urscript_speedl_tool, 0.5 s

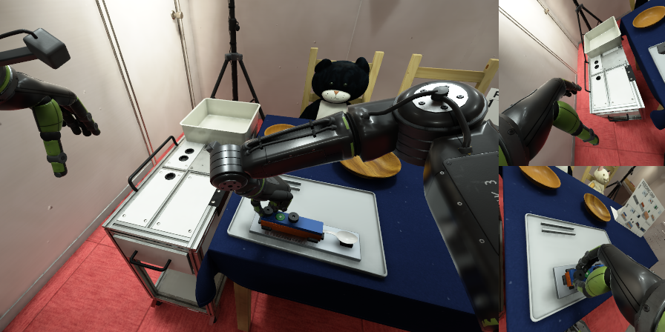R 46 444 372, 0 100 1, 84 -1 55, 19, tips 16 30 124, 24 64 125, 6 65 125, -10 43 56, -22 42 51. L -292 223 321, 0 100 0, 12 0 -99, 96, tips 15 12 123, 21 -106 124, 4 -106 125, -13 -107 122, -28 -104 102. Base. Camera 517, 0 63 77, 100 0 0

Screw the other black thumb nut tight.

speedl(in_tool([-0.001, -0.001, -0.001, 0.00, 0.00, 0.06]), a=5) # right
rq_move(244) # right
set_thumb([-0.002, -0.003, 0.002]) # right
set_index([0.000, 0.002, 0.000]) # right
set_middle([0.001, 0.002, 0.002]) # right
set_ring([0.000, 0.000, 0.000]) # right
set_little([0.000, 0.000, 0.000]) # right
speedl(in_tool([0.001, 0.000, 0.000, 0.00, 0.00, 0.00]), a=5) # left
rq_move(0) # left
set_thumb([0.000, 0.000, 0.000]) # left
set_index([0.000, 0.000, 0.000]) # left
set_middle([0.000, 0.000, 0.000]) # left
set_ring([0.000, 0.000, 0.000]) # left
set_little([0.000, 0.000, 0.000]) # left
set_base([0.000, 0.000, 0.000])
